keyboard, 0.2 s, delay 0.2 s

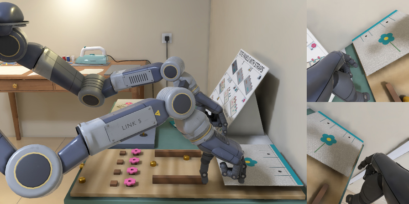R 161 409 675, 2 99 10, 100 -2 -4, 47, tips 15 4 124, 15 89 126, 6 44 74, -10 40 66, -21 39 59. L 173 406 935, 1 99 -10, -100 2 4, 47, tips 15 -4 125, 15 -89 125, 7 -44 74, -9 -41 66, -21 -39 59. Base. Camera 473, 0 30 95, 100 1 0

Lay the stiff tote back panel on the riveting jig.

L> x1
